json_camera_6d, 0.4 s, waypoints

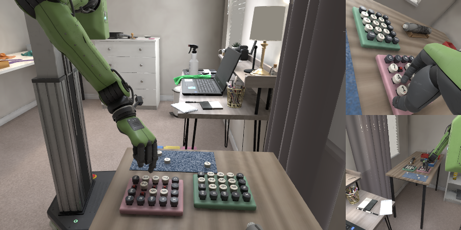R -75 139 668, 3 96 27, 69 17 -70, 16, tips 15 25 125, 15 69 126, 6 44 70, -10 40 65. Base. Camera 434, 1 -93 -37
{"arm": {"position": [-0.075, 0.139, 0.668], "rotation": [0.724, -0.206, 0.659, 0.690, 0.173, -0.703], "gripper": 0.016, "thumb": [0.015, 0.025, 0.125], "index": [0.015, 0.069, 0.126], "middle": [0.006, 0.044, 0.070], "ring": [-0.010, 0.040, 0.065]}, "base": [0.000, 0.000, 0.000]}

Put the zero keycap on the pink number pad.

{"arm": {"position": [-0.101, 0.123, 0.762], "rotation": [0.595, -0.294, 0.748, 0.804, 0.228, -0.550], "gripper": 0.017, "thumb": [0.015, 0.025, 0.125], "index": [0.015, 0.068, 0.125], "middle": [0.007, 0.044, 0.074], "ring": [-0.010, 0.040, 0.066]}, "base": [0.000, 0.000, 0.000]}
